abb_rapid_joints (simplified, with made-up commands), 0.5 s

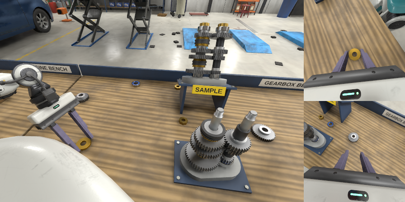R joints 96 50 -88 88 -77 64 -17, 593 -175 145, 33 45 -83, 81 -58 0, 47. L joints 97 126 -104 121 -71 82 -84, 208 432 18, 10 -44 -89, -97 -22 0, 49. Torso joints 318. Base. Head 40 40. Camera 135 55 456, 58 49 -64, 65 -76 0
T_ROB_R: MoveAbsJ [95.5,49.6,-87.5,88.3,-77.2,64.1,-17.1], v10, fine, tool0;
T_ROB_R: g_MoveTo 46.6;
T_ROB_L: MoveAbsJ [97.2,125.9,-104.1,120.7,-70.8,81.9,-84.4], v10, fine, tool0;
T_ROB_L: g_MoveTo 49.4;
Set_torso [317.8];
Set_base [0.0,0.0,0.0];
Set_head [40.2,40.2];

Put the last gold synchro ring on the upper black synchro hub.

T_ROB_R: MoveAbsJ [95.6,49.5,-87.5,88.2,-77.1,64.2,-17.1], v10, fine, tool0;
T_ROB_L: MoveAbsJ [99.1,122.8,-91.7,126.0,-64.8,89.7,-72.0], v200, fine, tool0;
T_ROB_L: g_MoveTo 39.3;
